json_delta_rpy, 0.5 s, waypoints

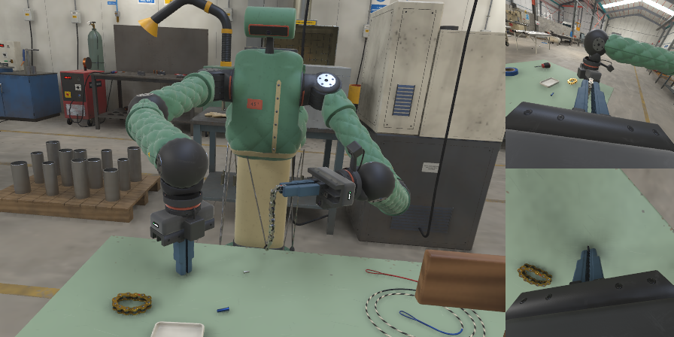R 1065 -100 13, 0 0 -100, -76 65 0, 3. L 986 87 157, 42 -91 0, -91 -42 0, 8. Camera 1645 60 409, -95 -6 -31, -8 100 5

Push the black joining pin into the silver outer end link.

{"right": {"position": {"x": -23.6, "y": 38.5, "z": 67.8}, "rotation": {"roll": 15.6, "pitch": -13.3, "yaw": -2.0}, "grip": 0.00}, "left": {"position": {"x": 0.0, "y": -1.5, "z": -0.1}, "rotation": {"roll": 0.0, "pitch": -0.1, "yaw": 0.0}, "grip": 0.00}}
